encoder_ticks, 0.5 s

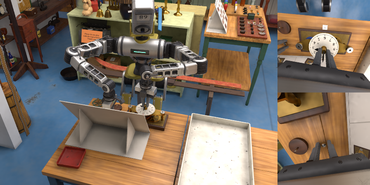R joints 102 30 -115 102 -84 69 -16, 432 -113 15, 0 0 -100, 100 -9 1, 25. L joints 102 31 -96 102 101 -88 56, 424 92 121, 0 0 -100, 24 97 0, 15. Torso joints 304. Base. Camera 1556 278 1049, -79 -16 -59, -19 98 0
3203,2394,740,3209,1091,2838,1861,25,3213,2399,959,3208,3195,1042,2691,15,304,0,0,2048

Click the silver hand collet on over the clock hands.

3201,2394,742,3205,1096,2839,1856,0,3213,2399,959,3207,3195,1042,2690,28,304,0,0,2048
